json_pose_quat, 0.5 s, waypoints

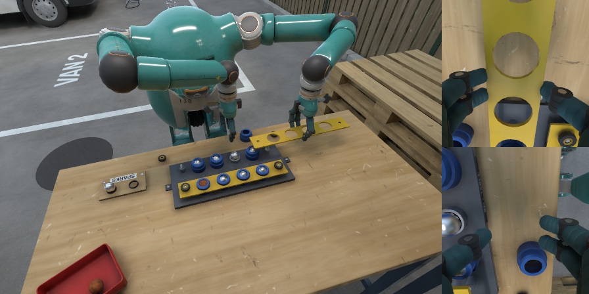R 279 85 920, 0 0 -100, -100 1 0, 50, tips 0 -34 145, 12 33 147, -12 33 146. L 366 321 937, -2 1 -100, 100 0 -2, 52, tips 0 34 145, 12 -35 146, -12 -35 146. Base. Camera 924 -73 1493, -70 14 -70, 24 97 -5
{"right": {"position": [0.279, 0.085, 0.920], "rotation": [0.001, 0.704, -0.710, 0.002], "gripper": 0.050, "thumb": [0.000, -0.034, 0.145], "index": [0.012, 0.033, 0.147], "middle": [-0.012, 0.033, 0.146]}, "left": {"position": [0.366, 0.321, 0.937], "rotation": [0.011, -0.709, -0.706, 0.006], "gripper": 0.052, "thumb": [0.000, 0.034, 0.145], "index": [0.012, -0.035, 0.146], "middle": [-0.012, -0.035, 0.146]}, "base": [0.000, 0.000, 0.000]}

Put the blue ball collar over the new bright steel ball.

{"right": {"position": [0.259, 0.157, 0.919], "thumb": [0.000, -0.035, 0.145]}, "left": {"position": [0.366, 0.391, 0.938], "rotation": [0.011, -0.708, -0.706, 0.005], "gripper": 0.037, "thumb": [0.000, 0.007, 0.137], "index": [0.012, -0.012, 0.140], "middle": [-0.012, -0.011, 0.140]}}
